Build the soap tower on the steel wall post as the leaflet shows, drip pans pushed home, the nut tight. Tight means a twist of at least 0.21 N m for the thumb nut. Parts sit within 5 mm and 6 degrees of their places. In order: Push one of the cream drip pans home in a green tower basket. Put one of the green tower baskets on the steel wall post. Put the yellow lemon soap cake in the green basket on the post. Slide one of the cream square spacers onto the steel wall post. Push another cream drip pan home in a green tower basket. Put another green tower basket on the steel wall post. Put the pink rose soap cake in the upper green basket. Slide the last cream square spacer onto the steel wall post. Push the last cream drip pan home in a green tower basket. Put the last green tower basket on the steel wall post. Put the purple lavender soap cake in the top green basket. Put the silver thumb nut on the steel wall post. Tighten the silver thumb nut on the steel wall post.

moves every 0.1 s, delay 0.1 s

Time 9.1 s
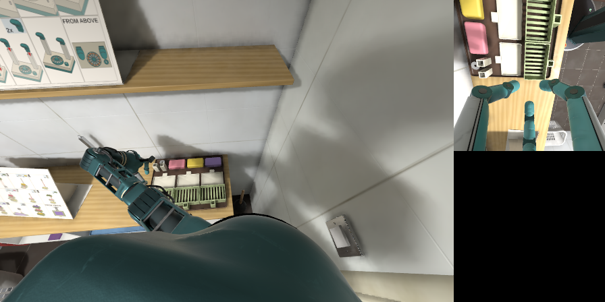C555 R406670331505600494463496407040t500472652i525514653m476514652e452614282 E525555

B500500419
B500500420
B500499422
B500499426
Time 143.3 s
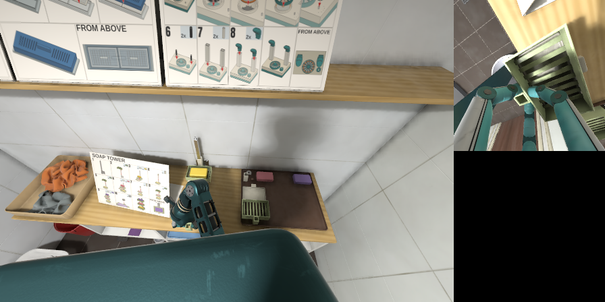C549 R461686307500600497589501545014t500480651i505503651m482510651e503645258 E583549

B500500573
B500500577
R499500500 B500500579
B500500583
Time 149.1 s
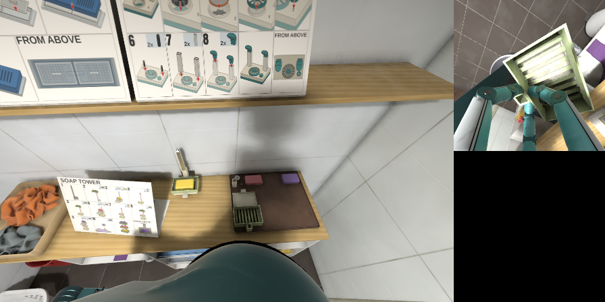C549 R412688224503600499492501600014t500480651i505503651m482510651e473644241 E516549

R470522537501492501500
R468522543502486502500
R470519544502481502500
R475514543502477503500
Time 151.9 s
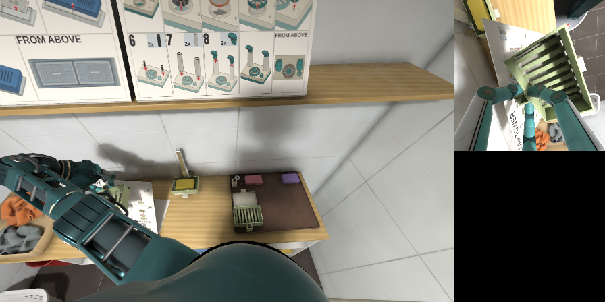C549 R389639324507600504437507423014t500480651i505503651m482510651e432588277 E516549

R540482552504502498500m530484479
R546492550505507500500m530484479
R548496548505511502500m530484479
R546497544506515506500m530484479
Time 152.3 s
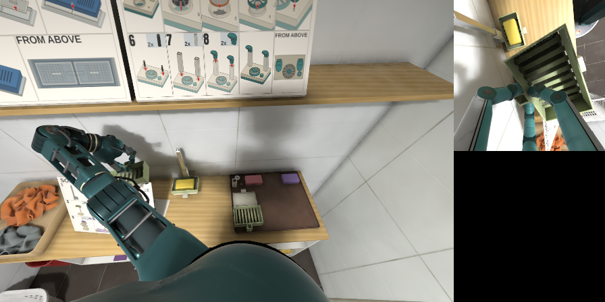C549 R403632343509599508435512425014t500480651i505503651m482510651e439591288 E516549

R539496540506516509500m530484479
R525496534505513508500m530484478
R511496529504509506500m530484478
R502497520502505503500m530484479
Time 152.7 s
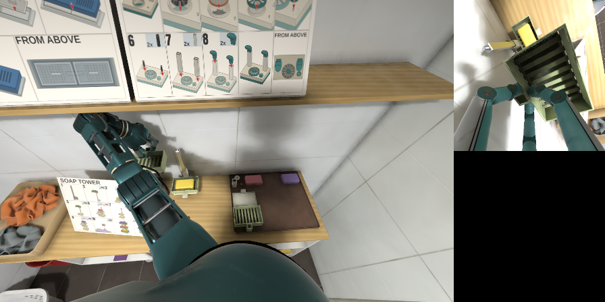C549 R419631361501599515420510441014t500480651i505503651m482510651e449595297 E516549

R498498512m530484479
Rm530484479
R499499501m530484478
Rm530484478
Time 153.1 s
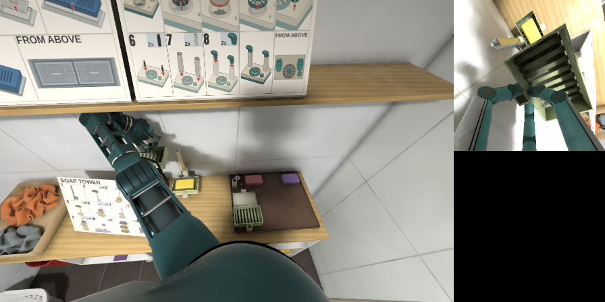C549 R419630367499599516417508445014t500480651i505503651m482510651e450589301 E516549

Rm530484479
Rm530484479
R503499501m530484479
R508498504m530484478
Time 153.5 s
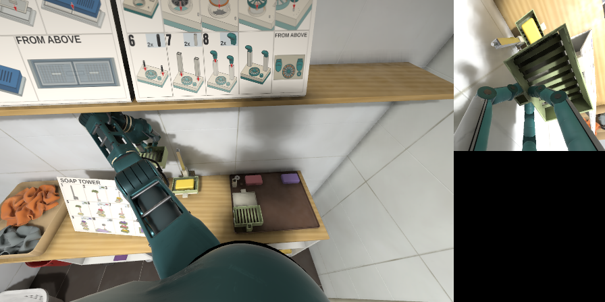C549 R419630367499599516417508445014t500480651i505503651m482510651e449589301 E516549

R517497508499500499500m530484478
R525496510498501499500m530484478
R535497509498501499500m530484479
R540499505m530484479
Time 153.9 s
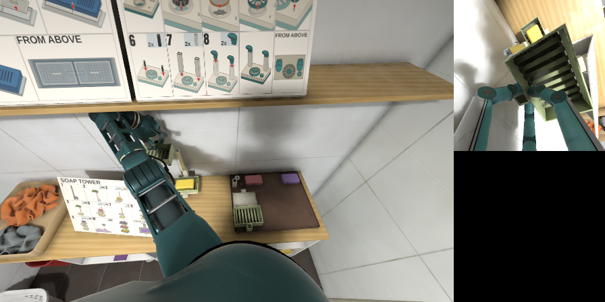C549 R427629370500599515417508446014t500480651i505503651m482510651e453590303 E516549

R538500503m530484478
R531500502m530484478
R522500501m530484478
R515502500m530484479
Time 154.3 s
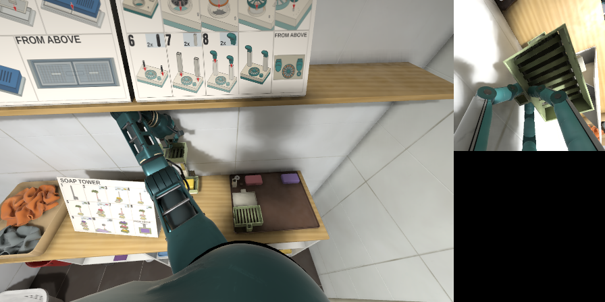C549 R442629372500599514417508445014t500480651i505503651m482510651e460600305 E516549

R508505500m530484479
R503508500m530484478
R501508500m530484478
R501506500m530484478
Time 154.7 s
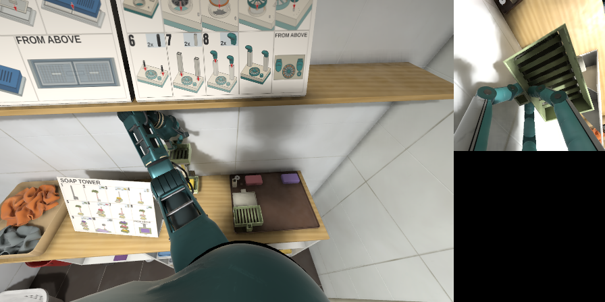C549 R445631372501599514417508445014t500480651i505503651m482510651e463604304 E516549

Rm530484479
R500500500m530485479
Rm530485479
Rm530485479
Rm530485479
R500501500m530485479
R500503500m531485479
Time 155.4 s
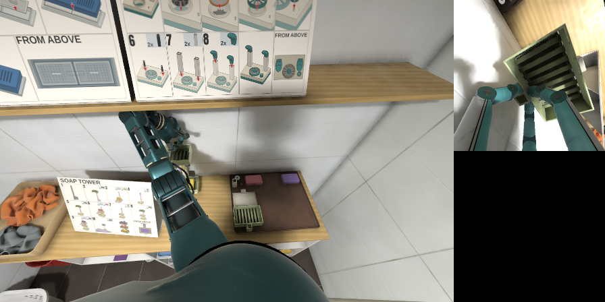C549 R445633372501599514417508445014t500480651i505503651m482510651e463604304 E516549

R500505500m531485479
R500506499m531485479
R500506499m531485479
R500506500m530485479
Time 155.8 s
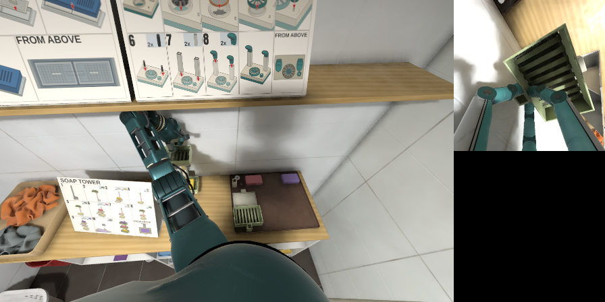C549 R445634372501599514417508446014t500480651i505503651m482510651e464605304 E516549

R501505500m531485479
R501504500m531485479
Rm531485479
Rm531485479
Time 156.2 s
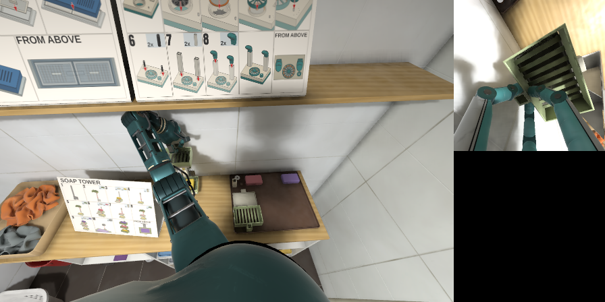C549 R445637372501599514417508445014t500480651i505503651m482510651e464606303 E516549

R500499500m531485479
Ri479487484m531485479
R500500500t501519490i484490489m526487484
R500503500t501516492i488492492m522490487
R500508500t501514493i490493493m520491489
R500515500501500500500t501512494i491494494m518493490
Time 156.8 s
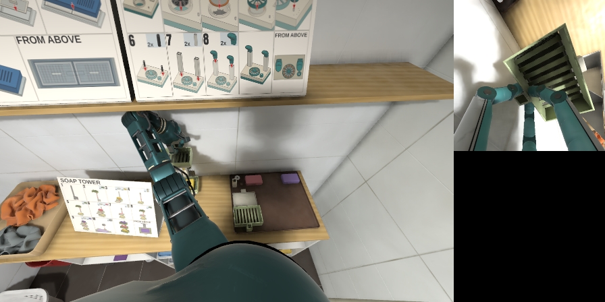C549 R445637372501599514417508445014t500480651i505503652m482510651e464607303 E516549

R500519500502500500500t501511495i492495495m516493492
R500521499503500500500t501510496i493495496m515494493
R500520499506500501500t500509496i492495495m514495493
R500520499508500501500i493495496m513495494
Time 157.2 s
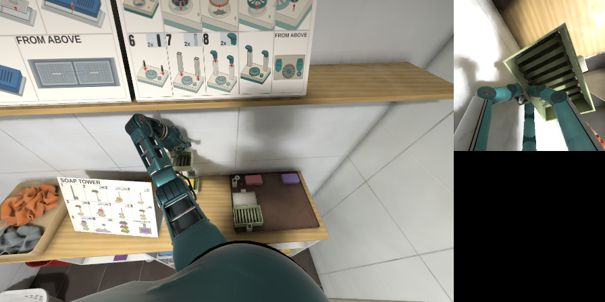C549 R445645372501599517417510446015t500479651i506503652m482510651e465611301 E516549

R500520498509500500500m513495494
R500520498509500500500t500508496i493496496m512495494
R500522498509500501500m512495494
R500522498509500501500i494496497m512495495
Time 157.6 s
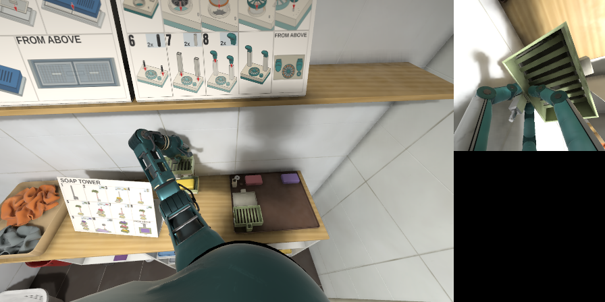C549 R445653372500596529417516447015t500479651i505503652m482511651e467620295 E516549

R501522499508500501500i495496497m512495495
R501523499507500500500m511496495
R500524499505500500500m512495495
R500524499503500500500m511495495
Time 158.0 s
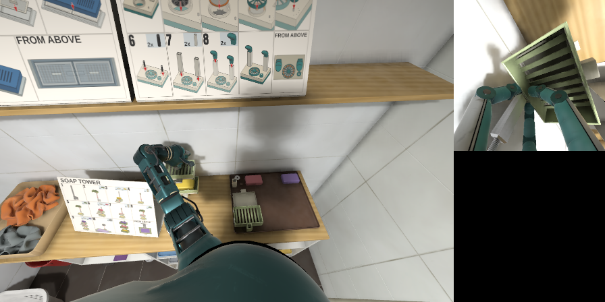C549 R445662371499592540416521449015t500479651i505503651m482511651e470627288 E516549

R500522499m511495495
R500517500m511495495
R500512500m511495495
R500507500m511495495
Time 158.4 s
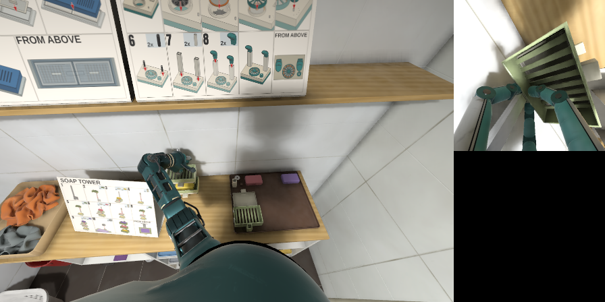C549 R445671371499591542417522449016t500479651i505503651m482511651e471629286 E516549

R500504500m511495495
Rm511495495
Ri495496498m511495495
Ri495496498m511495495
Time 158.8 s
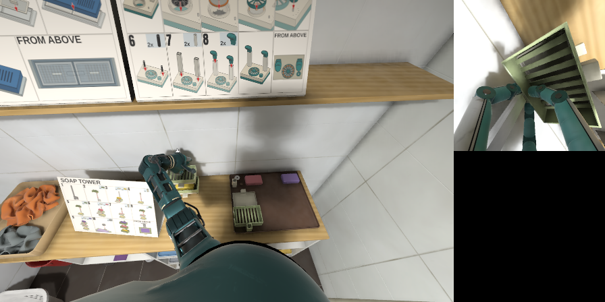C549 R445672372499591542417522450016t500479651i505503651m482511651e471629287 E516549

Rt500508497i495496498m511495495
Rm511495495
R500502500
Rt500505498i497498498m506497497
Rt500501500i499500500m501500500
Rt500499500i501500500m499500500
Rt500498500i502501500m499501500
R500501500t500498500i502501500m498501500
Rt500498500i503501500m498501500
Rt500495500i509505501m495503500
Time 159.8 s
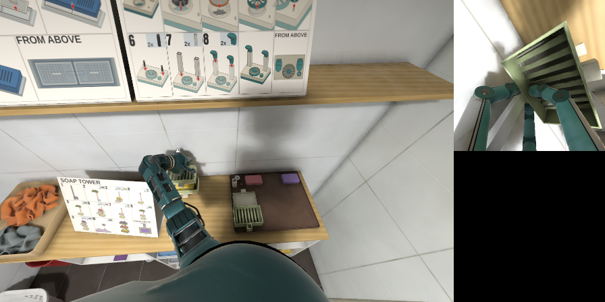C549 R445672371499591542417522450021t500476652i507504651m480512652e471629286 E516549

Rt500493500i513508501
Ri514508501m498501500
Rt500499501i514508502m501500501
R500500500t500503500i513507502
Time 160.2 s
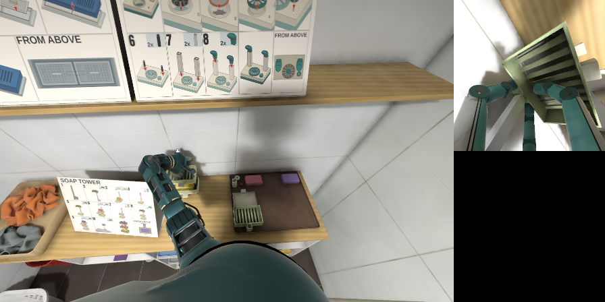C549 R445672371499591542416522450034t500469652i515509650m476514652e471629286 E516549

R500497499t500504501i512507503
R500491498t500503500i511507503
R500483495i509505503
R501475490t500494500i508505501m495503500
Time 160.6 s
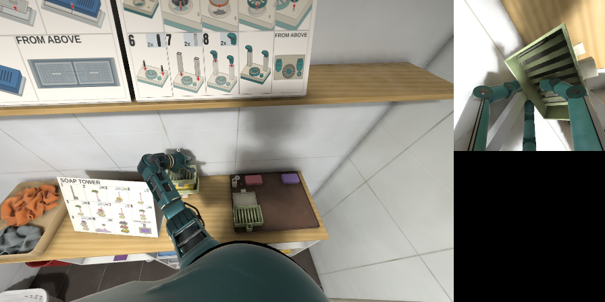C549 R445669371499591542416522450040t500473653i528516653m477513653e471629286 E516549

R503470481499499498500t500488500i506504500m490506500
R514471475497498495500t500484500i508505499m486508500
R531479475495498492500t500483500i511506499m484509500
R547490483495501492500t500484500i513507500m484509500
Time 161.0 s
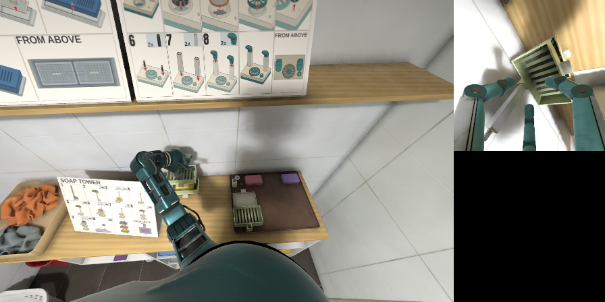C549 R449658362502592540419525447064t500459653i536521653m466520653e472632283 E516549

R558503497497507495500t500489500
R558514512500513499500
R551521522503517503500
R540523525505517505500
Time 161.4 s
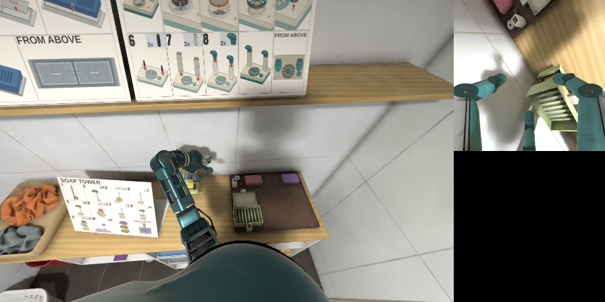C549 R469659361510593536415527454090t500446653i546527653m454527653e480636281 E516549

R529521523505514505500
R519515517504510504500
R512509510503506503500
R506505505502503502500
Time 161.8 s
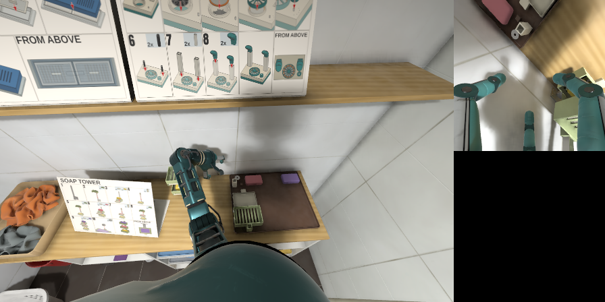C549 R483668371511591540406523475092t500446653i547527653m453527653e486636285 E516549

hold
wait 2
R500501500
R500507500e500508500
R500516500e500517500
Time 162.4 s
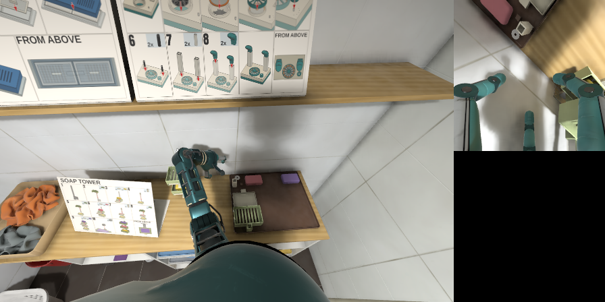C549 R484669372511591541405522477092t500446653i547527653m453527653e487636286 E516549

R500524499e500523500
R500527500e500523499
R500526500e500522499
R500522500e500521500
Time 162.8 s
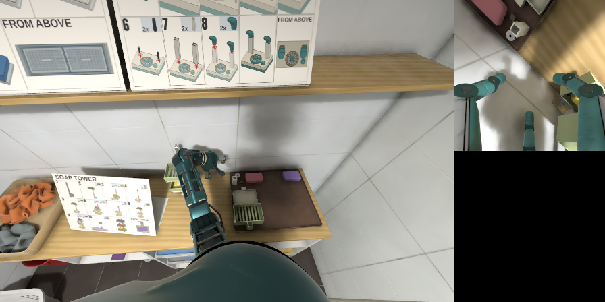C549 R484670372511591541405522477092t500446653i547527653m453527653e487636285 E516549

R500518500e500521501
R500511500e499517501
hold
hold
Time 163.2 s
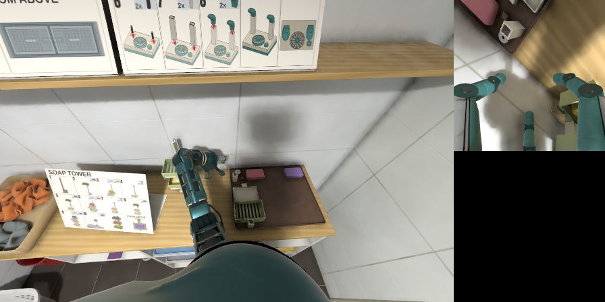C549 R484669372511591541405522477092t500446653i547527653m453527653e487636286 E516549

hold
hold
hold
R504501500499500500500
